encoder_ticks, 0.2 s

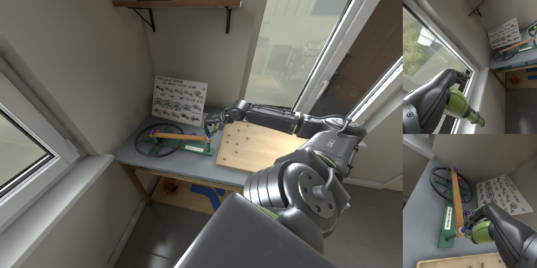R joints 116 107 -122 115 71 -44 11, 392 -476 152, 11 -3 -99, 99 6 11, 3, tips 15 38 125, 24 56 125, 6 56 127, -10 40 66, -22 39 59. L joints 114 84 -29 130 -54 102 -142, 205 271 499, 24 -11 -97, -86 43 -26, 96, tips 15 12 123, 21 -106 124, 4 -106 125, -13 -107 122, -28 -104 102. Torso joints 401. Base. Head -48 42. Camera 76 -62 616, 50 -55 -67, -74 -67 0
3369,3261,655,3358,2859,1546,2169,3,15,38,125,24,56,125,6,56,127,-10,40,66,-22,39,59,3340,3004,1722,3526,1433,3214,430,96,15,12,123,21,-106,124,4,-106,125,-13,-107,122,-28,-104,102,401,0,0,2048,1503,2526

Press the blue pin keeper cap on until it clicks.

3366,3253,661,3351,2883,1532,2161,0,15,37,125,24,56,125,7,50,125,-10,40,66,-21,39,59,3340,3004,1722,3525,1433,3215,430,96,15,12,123,21,-106,124,4,-106,125,-13,-107,122,-28,-104,102,400,0,0,2048,1503,2526
